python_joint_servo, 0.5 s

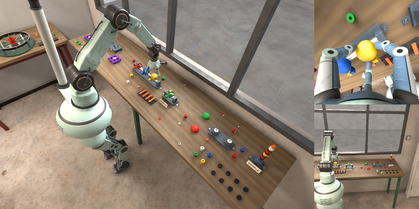R joints 2 36 102 0 35 155, 499 -20 89, 1 0 -100, -92 -38 -1, 53, tips 0 -35 146, 32 11 146, -27 23 145. Torso joints 301. Base. Camera -192 -851 1021, 42 49 -76, 76 -65 0
arm.servo_j([0.039, 0.637, 1.777, 0.007, 0.613, 2.703])
arm.gripper.move(0.053)
arm.move_thumb(0.000, -0.035, 0.146)
arm.move_index(0.032, 0.011, 0.146)
arm.move_middle(-0.027, 0.023, 0.145)
torso.move(0.301)
base.move(0.000, 0.000, 0.000)

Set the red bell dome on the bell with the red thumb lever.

arm.servo_j([0.039, 0.622, 1.778, 0.008, 0.627, 2.701])
arm.gripper.move(0.064)
arm.move_thumb(0.000, -0.041, 0.146)
arm.move_index(0.035, 0.020, 0.147)
arm.move_middle(-0.034, 0.021, 0.146)
